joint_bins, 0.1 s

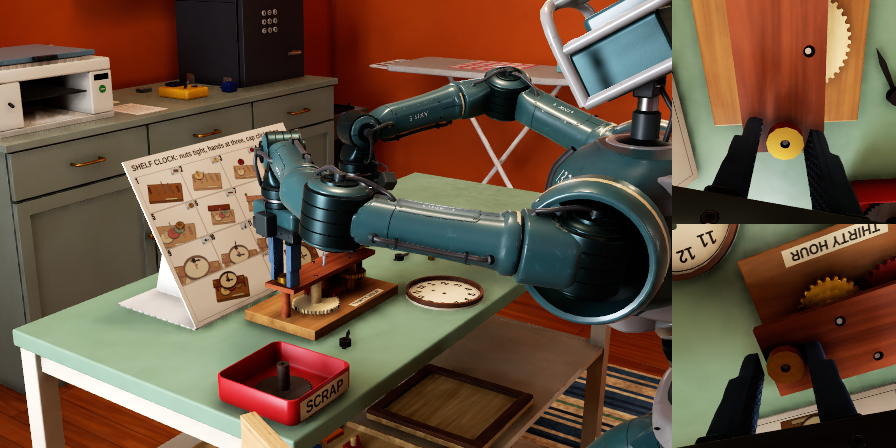R joints 110 23 -112 81 -69 80 67, 520 -105 91, -1 0 -100, 24 97 0, 33. L joints 98 21 -93 71 97 -92 -64, 551 103 92, 0 0 -100, -91 41 0, 33. Torso joints 253. Base. Camera -140 1253 604, 44 -85 -30, -89 -46 0

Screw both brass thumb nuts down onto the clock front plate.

126 129 132 128 125 131 87 77 131 128 124 128 131 130 170 77 128 128 128 128
